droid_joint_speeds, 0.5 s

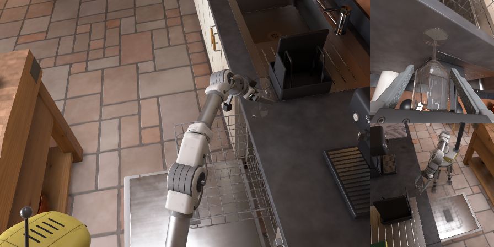R joints -23 45 -9 43 -24 58 46, 763 141 475, 66 -25 -71, 36 93 0, 80. Torso joints 75. Camera -34 -260 1386, 45 47 -76, 61 -78 -12

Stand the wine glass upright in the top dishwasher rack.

[0.00, 0.01, 0.00, -0.01, 0.00, 0.00, 0.00, 0.05, 0.000]
